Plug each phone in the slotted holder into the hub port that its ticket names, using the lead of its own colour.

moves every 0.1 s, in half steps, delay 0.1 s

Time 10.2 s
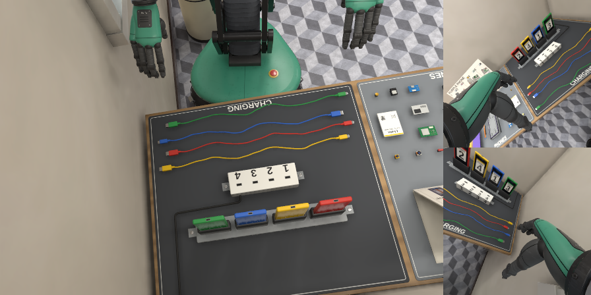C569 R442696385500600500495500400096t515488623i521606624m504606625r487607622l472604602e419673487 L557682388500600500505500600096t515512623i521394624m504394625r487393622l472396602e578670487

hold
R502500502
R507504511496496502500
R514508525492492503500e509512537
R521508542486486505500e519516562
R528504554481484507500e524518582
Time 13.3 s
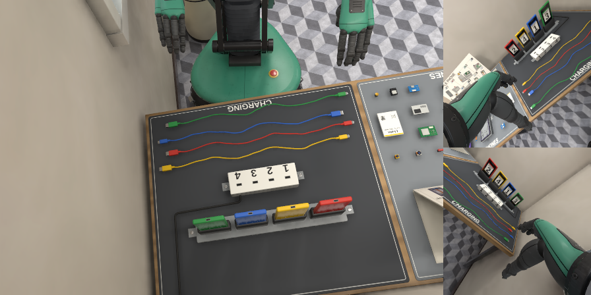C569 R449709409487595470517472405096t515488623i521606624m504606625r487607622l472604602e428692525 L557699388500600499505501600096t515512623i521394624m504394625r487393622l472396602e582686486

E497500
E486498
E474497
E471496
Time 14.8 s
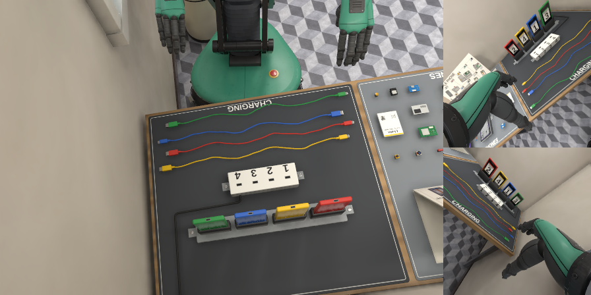C569 R449710409487595470517472405096t515488623i521606624m504606625r487607622l472604602e428692524 L557699388500600499505500600096t515512623i521394624m504394625r487393622l472396602e582686486

B526512497
B531515496
B536517495
B540519495
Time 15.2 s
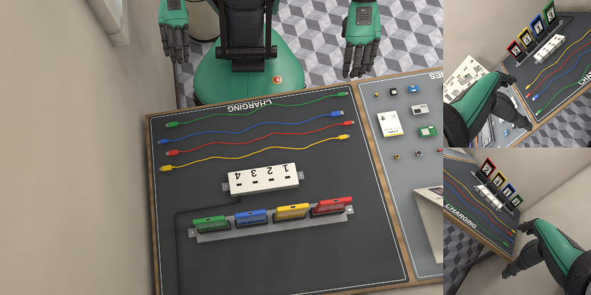C569 R452710401487595470516472405096t515488623i521606624m504606625r487607622l472604602e432692515 L559699380500600499505501600096t515512623i521394624m504394625r487393622l472396602e586686475

B544521495
B546522495
B547522494
B548522494
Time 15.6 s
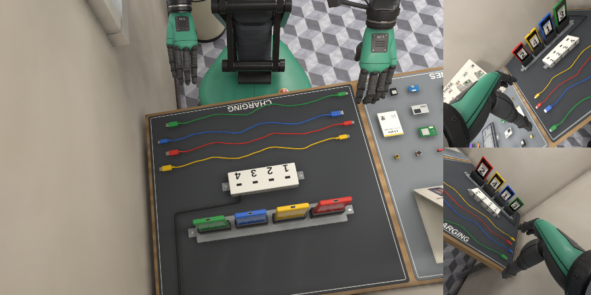C569 R458710382487595470515472405096t515488623i521606624m504606625r487607622l472604602e440692498 L566699359500600500507500600096t515512623i521394624m504394625r487393622l472396602e593686456

B547522494
B545521494
B542520495
B539518496
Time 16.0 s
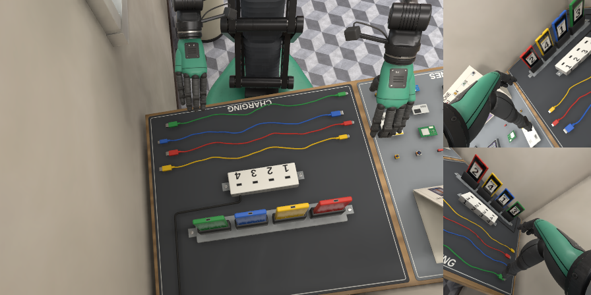C569 R464710362486595471513473405096t515488623i521606624m504606625r487607622l472604602e448692479 L571700337500600500509500600096t515512623i521394624m504394625r487393622l472396602e600686435

L498498502 B534516496
B528514496
B522511497
B516508498
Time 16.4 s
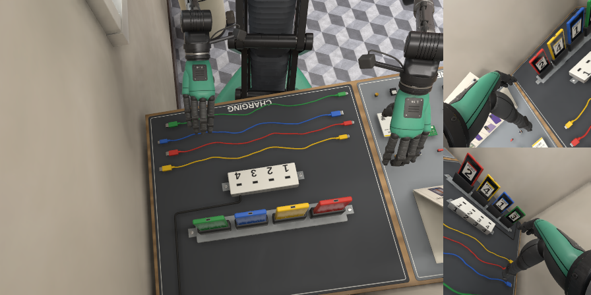C569 R469710348486595471512473405096t515488623i521606624m504606625r487607622l472604602e453692465 L575700321500600500510500600096t515512623i521394624m504394625r487393622l472396602e606686419

B509504499
hold
hold
hold
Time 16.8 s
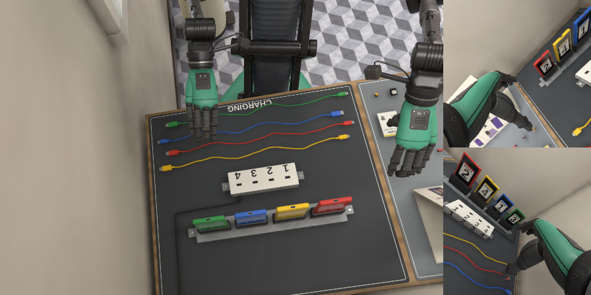C569 R470710343485595471512473404096t515488623i521606624m504606625r487607622l472604602e455692461 L577700317500600500510500599096t515512623i521394624m504394625r487393622l472396602e607686414

hold
hold
hold
hold
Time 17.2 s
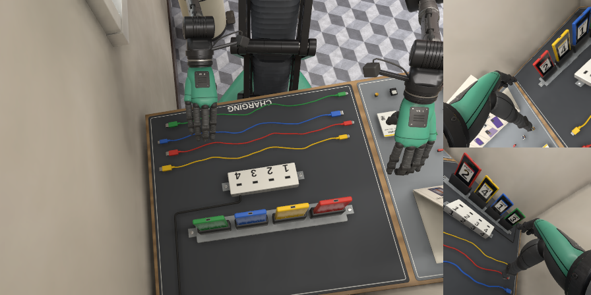C569 R470710344486595471512473405096t515488623i521606624m504606625r487607622l472604602e455692461 L576699317500600500510500599096t515512623i521394624m504394625r487393622l472396602e607686414

hold
hold
Rm500499500
Ri498500500m500488501r500494501l500499500
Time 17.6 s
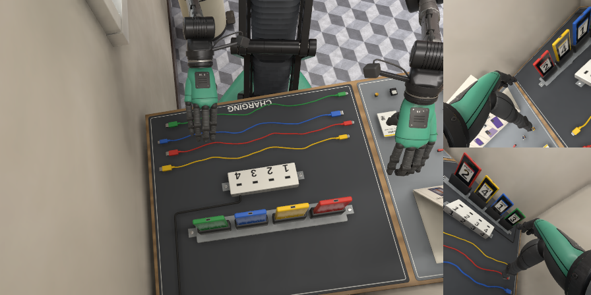C569 R470710344486595471512473405096t515488623i521606624m504606625r487607622l472604602e455692461 L576699317500600500510500599096t515512623i521394624m504394625r487393622l472396602e607686414

Ri496500500m500457488r500467498l502482507
Ri495500500m502442464r502438474l505451500
Rm502455454r502444453l507437475
Ri498500500m502479465r503468451l505456455
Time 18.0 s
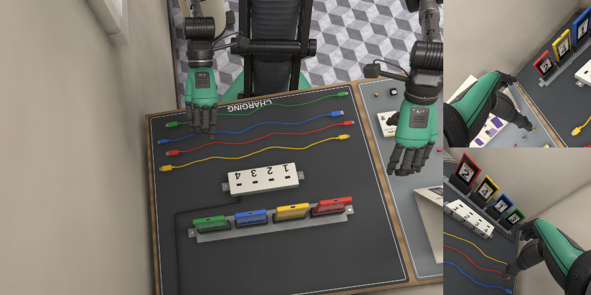C569 R470710344486595471512473405082t515488623i517606624m504564613r487571618l474583609e455692461 L576699317500600500510500599096t515512623i521394624m504394625r487393622l472396602e607686414

Rl503483458
Rm500498493r500499490l500499479
Rm500500495l501500496
Rr501500498l501500498
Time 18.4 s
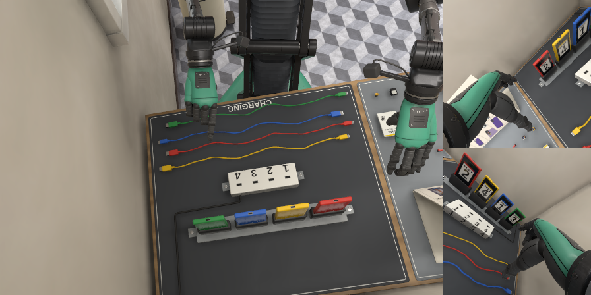C569 R470710344486595471512473405072t515488623i516605624m506543578r490539570l478538562e455692461 L576699317500600500510500599096t515512623i521394624m504394625r487393622l472396602e607686414

Li498500500m500512501r500507501l500501500
Rr500500498 Li496500500m500543488r500533498l502518507
Li495500500m501559464r502561474l505549500
Rr500501499l500501499 Lm502545454r502555453l507563475
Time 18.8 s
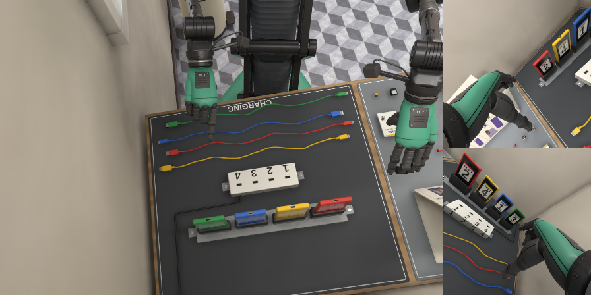C569 R470710344486595471512473405072t515488623i516605624m506544574r490539568l479538560e455692461 L576699317500600500510500599095t515512623i519394624m504410625r487404623l472400604e607686414

Li498500500m502520465r504532452l505544455
Rr500501499 Lr502506471l503516461
Lm501502493r500501488l501501481
Lm500501495r500500494l501500493
